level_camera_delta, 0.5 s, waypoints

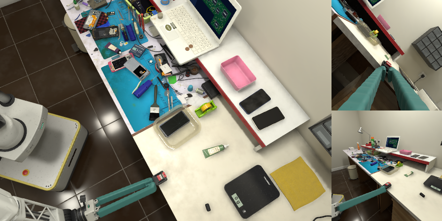R -59 1175 72, 92 9 39, 34 -69 -64, 7. Camera 1179, 1 93 36, 100 -1 0

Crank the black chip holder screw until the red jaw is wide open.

R501495497423500459493
